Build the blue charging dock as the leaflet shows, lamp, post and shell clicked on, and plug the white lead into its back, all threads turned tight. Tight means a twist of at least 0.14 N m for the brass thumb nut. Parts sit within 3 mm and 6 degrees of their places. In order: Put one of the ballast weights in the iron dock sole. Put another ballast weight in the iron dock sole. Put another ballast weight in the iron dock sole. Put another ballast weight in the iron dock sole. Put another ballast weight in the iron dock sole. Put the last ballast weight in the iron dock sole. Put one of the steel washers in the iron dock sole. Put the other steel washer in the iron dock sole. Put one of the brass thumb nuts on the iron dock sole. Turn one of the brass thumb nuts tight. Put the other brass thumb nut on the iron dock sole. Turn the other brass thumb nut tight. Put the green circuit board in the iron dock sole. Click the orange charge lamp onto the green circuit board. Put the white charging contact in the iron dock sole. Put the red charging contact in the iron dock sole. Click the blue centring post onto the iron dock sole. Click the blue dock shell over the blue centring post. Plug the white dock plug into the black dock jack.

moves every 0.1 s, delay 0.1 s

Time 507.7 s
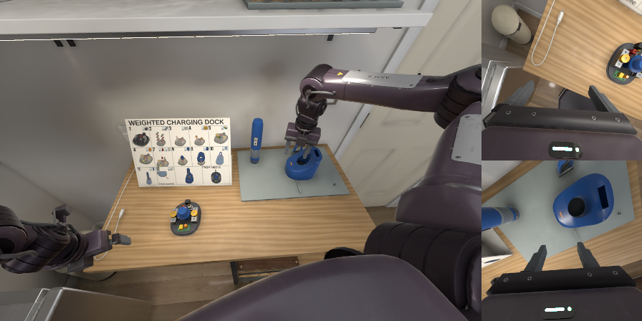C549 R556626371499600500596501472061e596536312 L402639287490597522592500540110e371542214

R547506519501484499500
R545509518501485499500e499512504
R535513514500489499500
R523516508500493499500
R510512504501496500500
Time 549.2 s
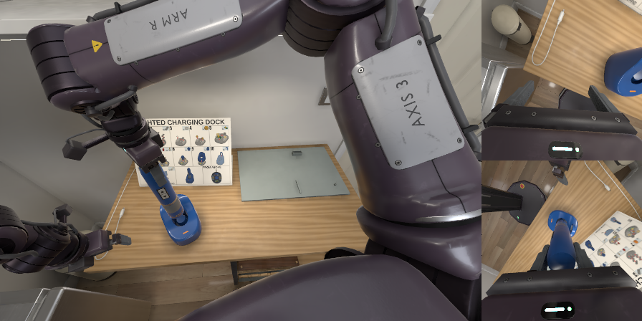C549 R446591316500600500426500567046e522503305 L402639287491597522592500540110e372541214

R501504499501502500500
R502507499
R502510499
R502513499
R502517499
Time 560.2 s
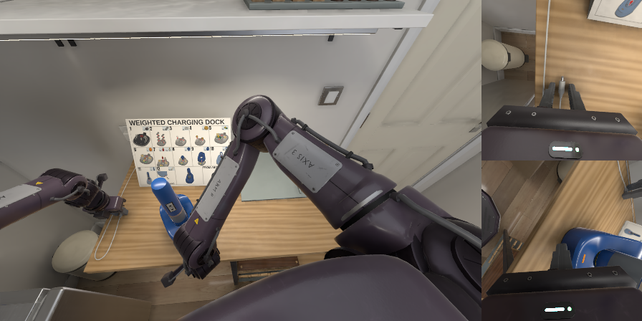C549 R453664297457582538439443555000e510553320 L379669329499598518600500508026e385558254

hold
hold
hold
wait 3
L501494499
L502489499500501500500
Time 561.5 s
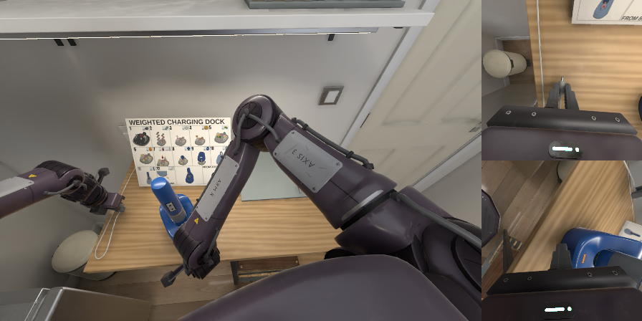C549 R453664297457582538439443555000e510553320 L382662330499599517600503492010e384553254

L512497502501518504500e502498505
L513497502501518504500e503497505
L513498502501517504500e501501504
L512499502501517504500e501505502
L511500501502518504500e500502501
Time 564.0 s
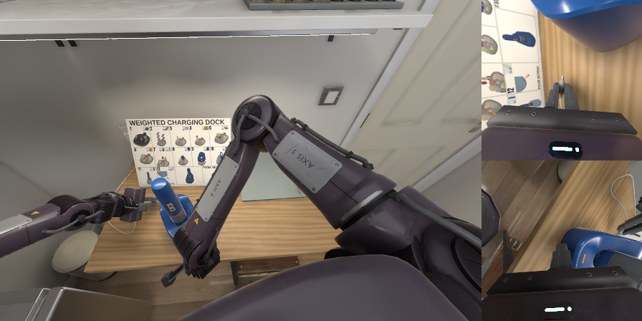C549 R453664297457582538439443555000e510553320 L414660338526580555486559421010e378559242

L515499501505517498500
L515499500505517498500
L515499501504517498500
L515499501504518497500
L514499500503518497500
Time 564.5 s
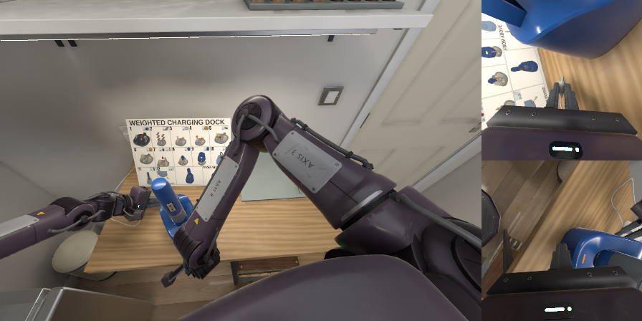C549 R453664297457582538439443555000e510553320 L422660339547573550464567435010e379561245

L514499500503518498500
L515500500503518498500
L515501499502517497500
L514502499502517497500
L513504499502517497500
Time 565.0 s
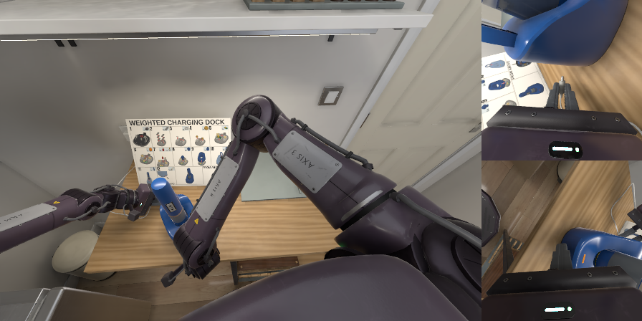C549 R453664297457582538439443555000e510553320 L429660339566567534449573455010e384563253

L512507499502514497500
L509510499501510498500
L505510498501505499500
L502507499
L501503499500500500500
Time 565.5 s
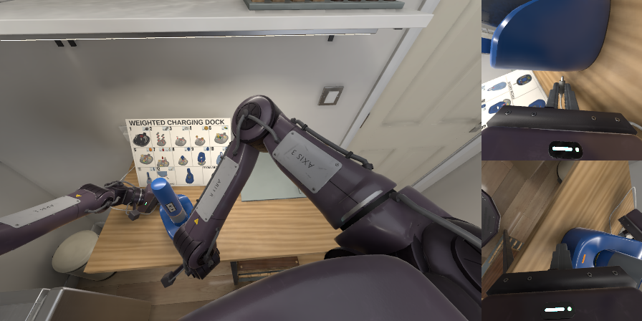C549 R453664297457582537439443555000e510553320 L434665339575563520444577469010e392569260

hold
hold
L503499498500500501500
L505499496
L504499496
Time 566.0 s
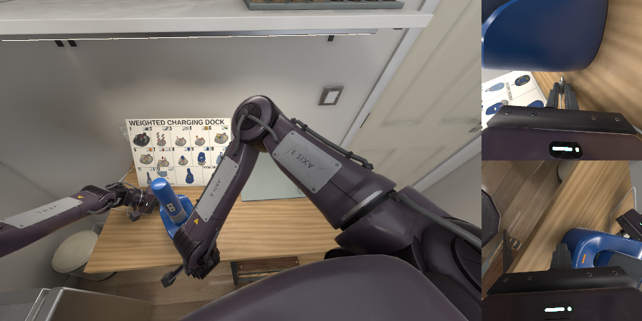C549 R453664297457582538439443555000e510553320 L434666338575563520443576469010e392569261

L503499496
L502499496
L503499495
L504499495
L504499494
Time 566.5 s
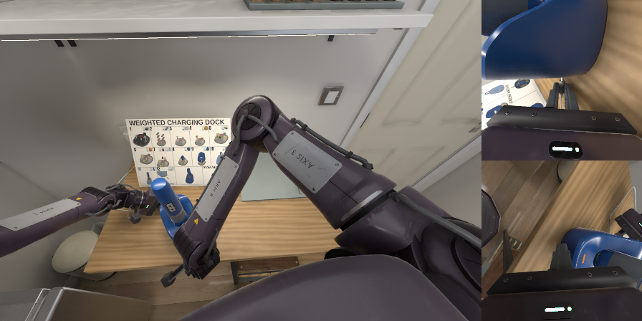C549 R453664297457582537439443555000e510553320 L435666337574564520443576469010e391568259

L505499494
L505499493
L506499492
L506499491
L507499490
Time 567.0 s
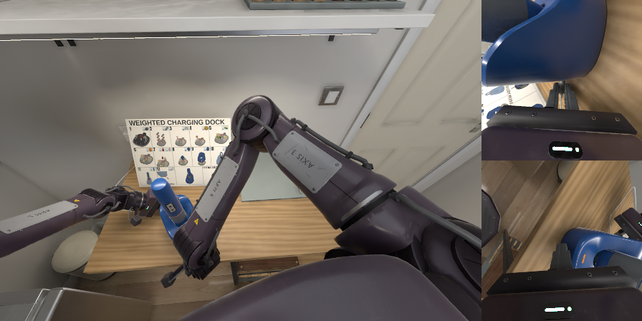C549 R453664297457582537439443555000e510553319 L436666335574564522443576469010e389567257

L507500490
hold
hold
L503499496
L502499499499502499510
L502499499499501500509
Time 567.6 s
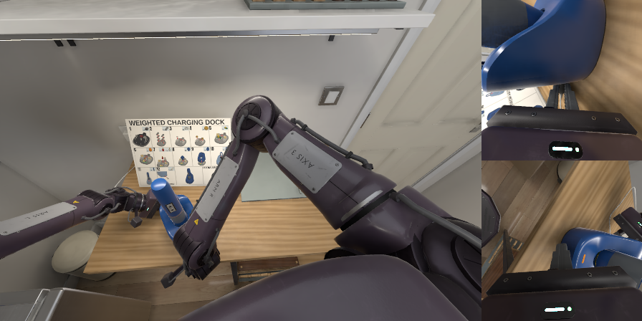C549 R453664297457582537439443555000e510553319 L436666334574564521443576469010e389567257

hold
hold
hold
hold
hold
hold
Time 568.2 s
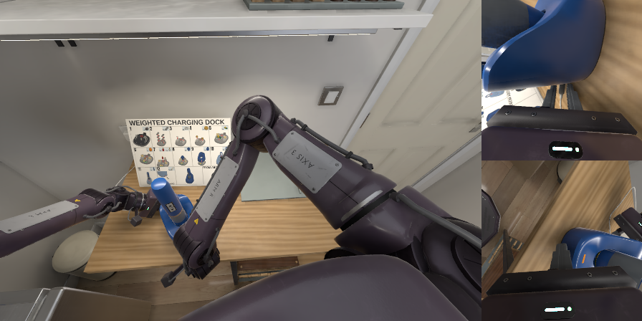C549 R453664297457582538439443555000e510553320 L436666335574564520443576469019e390567258

hold
R508491499500500500510 L494493498
R518483500500500500528 L486486496500500500504
R530479505 L480478494
R539479511500500500540 L477472492500500500517
R538482512500500500540e535478513 L478468492e488485486
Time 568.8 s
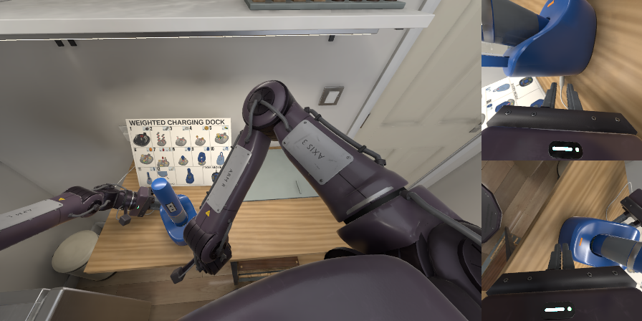C549 R463657299457582537439443555011e516548323 L429659333574564520443576469019e387563255

R532485511500501500532e541490514 L481467493500501500524e489487488
R523489508e540499512 L483470495
R515493505e532503508 L486475496500500500504
R508497502e518503504 L491481497
L494487497
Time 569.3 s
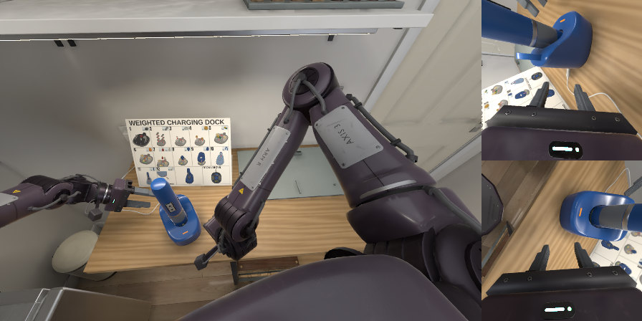C549 R475651304458582538439443556050e535542329 L419643330574564520443576469050e380554247

hold
L500498499
hold
hold
hold
hold
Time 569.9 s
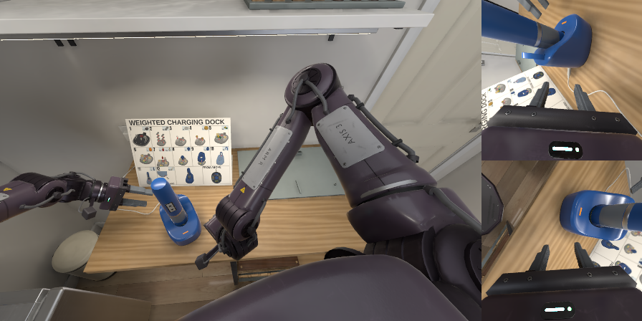C549 R476651304458582538439443556050e536543329 L417641330574564520443576469050e380552246

hold
R502500499
hold
hold
R501499499
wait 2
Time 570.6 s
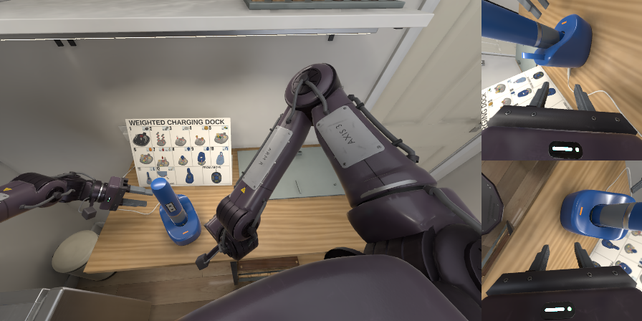C549 R476651304458582538439443556050e536543329 L417641330574564520443576469050e380552246

hold
hold
hold
hold
hold
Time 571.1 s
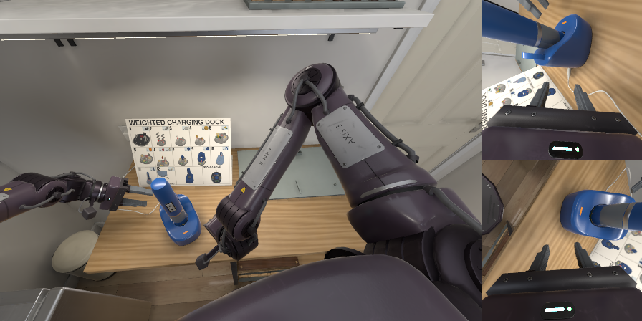C549 R476651304458582538439443556050e536543329 L417641330574564520443576469050e380552246

done
